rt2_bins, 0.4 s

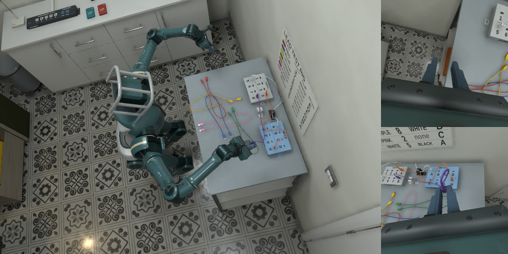R 584 -341 249, 72 24 -65, 29 -96 -2, 11. L 525 355 176, 45 -1 -90, 0 -100 1, 29. Base. Camera 402 -819 1699, -6 41 -91, 97 -20 -16

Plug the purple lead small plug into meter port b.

0 146 44 125 129 128 135 255 128 128 128 128 128 128 187 128 128 128
